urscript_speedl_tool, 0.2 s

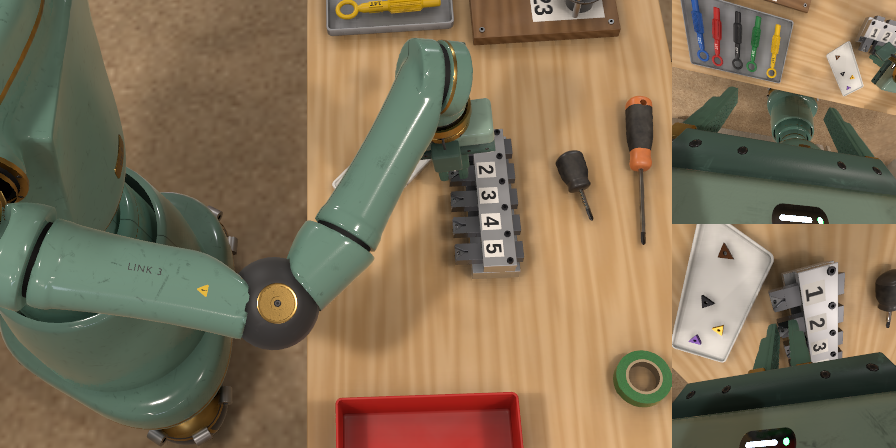R 63 998 538, 14 99 0, 99 -14 1, 13. L -26 737 788, 0 100 0, 1 0 -100, 110. Camera 1043, -8 90 42, 100 8 0

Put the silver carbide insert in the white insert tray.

speedl(in_tool([0.000, 0.004, 0.000, 0.37, 0.00, 0.01]), a=5) # right
rq_move(234) # right
speedl(in_tool([0.000, 0.000, 0.000, 0.00, 0.00, 0.00]), a=5) # left
rq_move(0) # left
